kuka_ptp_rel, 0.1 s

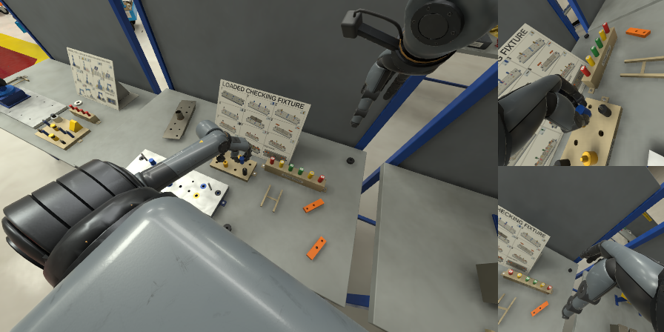R joints 92 50 -57 104 -110 95 -110, 506 12 487, 0 0 -100, 100 0 0, 96, tips 17 -13 122, 29 106 123, 6 107 125, -18 107 121. L joints -13 42 -7 115 48 -56 -16, 468 317 96, 1 1 -100, -85 52 0, 14, tips 17 -32 123, 25 -62 125, 6 -62 124, -13 -40 59. Torso joints 836. Base. Camera 110 39 728, 46 31 -83, 56 -83 0

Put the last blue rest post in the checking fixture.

R: PTP_REL {A1 -0.12, A2 0.08, A3 -0.02, A4 -0.01, A5 -0.03, A6 -0.12, A7 -0.07}
L: PTP_REL {A1 -4.05, A2 -0.04, A3 2.58, A4 1.98, A5 1.42, A6 0.37, A7 -2.16}
L: GRIP(0.0)
